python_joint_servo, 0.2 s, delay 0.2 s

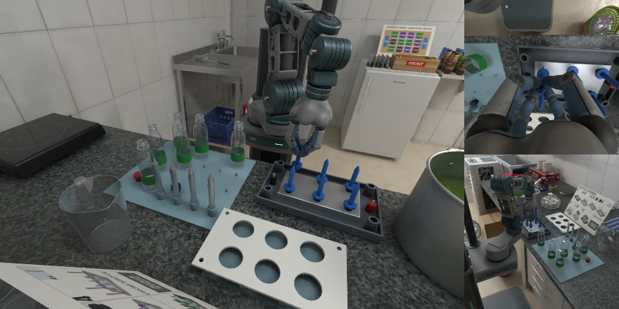R joints -33 -8 -23 137 11 67 -15, 371 191 133, 2 -8 -100, 70 71 -4, 6, tips 0 -11 157, 13 0 157, 0 14 158, -12 0 157. Torso joints 541. Base. Camera 978 228 484, -77 -32 -55, -39 92 1
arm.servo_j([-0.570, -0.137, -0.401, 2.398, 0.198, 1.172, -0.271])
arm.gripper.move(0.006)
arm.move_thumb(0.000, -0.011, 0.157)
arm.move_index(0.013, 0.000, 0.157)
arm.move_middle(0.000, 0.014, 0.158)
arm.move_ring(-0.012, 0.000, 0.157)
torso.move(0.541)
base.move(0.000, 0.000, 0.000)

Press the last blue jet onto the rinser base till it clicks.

arm.servo_j([-0.569, -0.132, -0.385, 2.431, 0.171, 1.125, -0.255])
arm.gripper.move(0.000)
arm.move_thumb(0.000, 0.005, 0.148)
arm.move_index(-0.010, 0.001, 0.142)
arm.move_middle(-0.001, -0.014, 0.140)
arm.move_ring(0.014, 0.001, 0.140)
